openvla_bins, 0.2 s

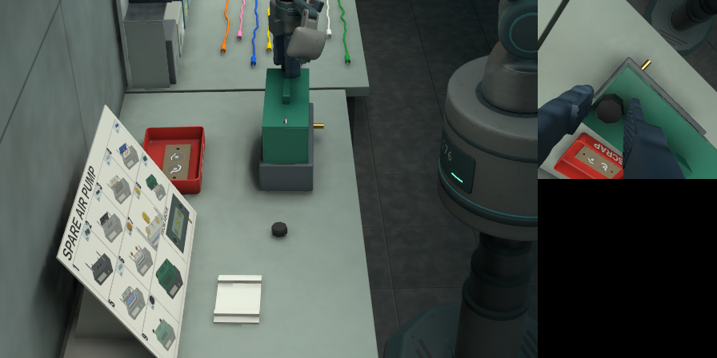R 49 -231 1910, 2 80 61, 41 55 -73, 41. Camera 1146, -2 -80 -60

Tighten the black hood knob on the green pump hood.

133 125 132 126 56 74 116
